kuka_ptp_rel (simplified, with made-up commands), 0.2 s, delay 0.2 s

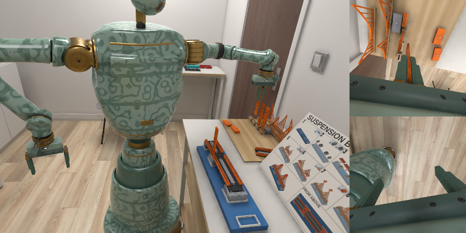R joints -6 100 -58 137 42 -47 85, 152 -398 790, 0 0 -100, 0 -100 0, 110. L joints 106 130 -97 108 120 -112 -4, 146 633 974, -1 1 -100, -33 -95 -1, 6. Torso joints 329. Base. Camera 965 -249 1376, -81 38 -44, 40 92 5

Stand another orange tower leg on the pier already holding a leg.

R: PTP_REL {A1 0.00, A2 -0.04, A3 0.08, A4 -0.01, A5 0.15, A6 -0.09, A7 -0.06}
L: PTP_REL {A1 -2.23, A2 -3.90, A3 0.80, A4 6.52, A5 0.49, A6 0.98, A7 10.13}
L: GRIP(6.3)
